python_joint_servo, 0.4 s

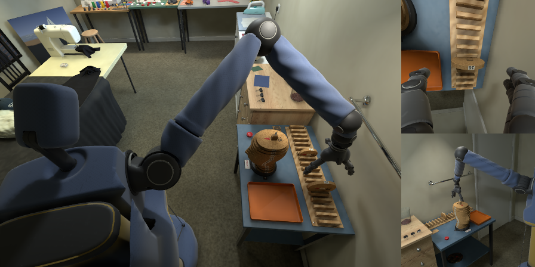R joints 138 44 85 103 41 19 -146, 33 -999 204, -13 -14 -98, -26 -95 17, 152, tips 0 -96 175, 15 94 176, -15 94 176. Torso joints 617. Base. Camera -281 -339 1060, 63 -9 -77, -20 -98 -5
arm.servo_j([2.408, 0.767, 1.476, 1.801, 0.719, 0.333, -2.544])
arm.gripper.move(0.152)
arm.move_thumb(0.000, -0.096, 0.175)
arm.move_index(0.015, 0.094, 0.176)
arm.move_middle(-0.015, 0.094, 0.176)
torso.move(0.617)
base.move(0.000, 0.000, 0.000)

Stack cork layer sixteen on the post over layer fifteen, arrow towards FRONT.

arm.servo_j([2.452, 0.807, 1.440, 1.844, 0.750, 0.215, -2.594])
arm.move_thumb(0.000, -0.095, 0.175)
arm.move_index(0.015, 0.095, 0.176)
arm.move_middle(-0.015, 0.095, 0.176)
base.move(0.000, 0.000, 0.001)
